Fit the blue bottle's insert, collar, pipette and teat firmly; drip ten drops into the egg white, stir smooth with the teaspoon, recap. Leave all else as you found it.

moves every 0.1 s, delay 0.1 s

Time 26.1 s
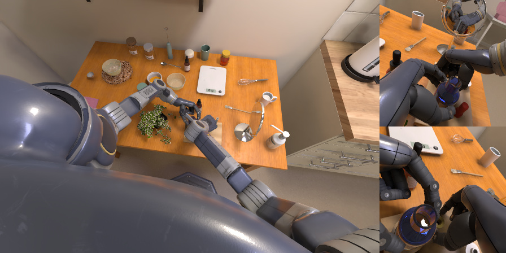C566 R519686334488598513575500566021t515522624i515571626m506544574r490540566l479539560e551626246 L505676336530556423407500464039t515482624i524429625m507428625r490458556l478458551e437613307 E522566

Rt500506500i500493500
hold
Ri500493500
Rt500505500i500493500
Rt500504500i501493500
Rt499500500i500496499
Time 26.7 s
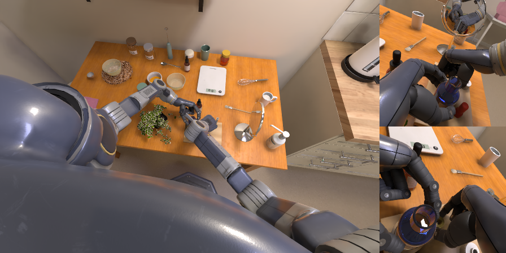C566 R519686334488598513575500566010t515528625i515563626m506544574r490540566l479539560e551626246 L505676336530556423407500464039t515482624i524429625m507428625r490458556l478458551e437613307 E522566

Rt500505498i501493497m500500499r500500499l500500499
Rt501512497i501489496m500500497r500500497l500500497
Rt502517495i502487495l501500497
Rm500500497r500500497
Ri502486496m500500497r500500497l501501498
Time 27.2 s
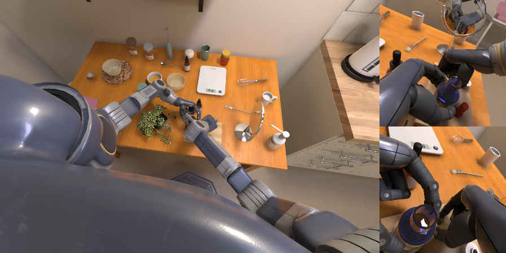C566 R519686334488598513575500566009t515529624i515561625m506544572r490540563l479539557e551626246 L505676336530556423407500464039t515482624i524429625m507428625r490458556l478458551e437613307 E522566

Rm500500497l501500498
R500495499t501514496m500500497r500500497l500500498
R500487499m500500497r500500497l500500498
R500478497
R499472495m500500497r500501497l500501498
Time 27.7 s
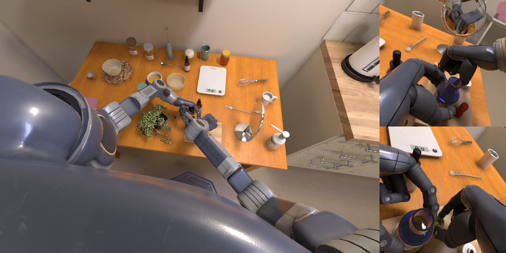C566 R519682334488598513575500566008t515529624i515561626m506544567r490540559l479540554e551626246 L505676336530556423407500464039t515482624i524429625m507428625r490458556l478458551e437613307 E522566

R495465490500497500500
R489458480500493500500
R485456476500491500500m500500497r500501499l500501499
R484458479500489500500
R484466490500488500500
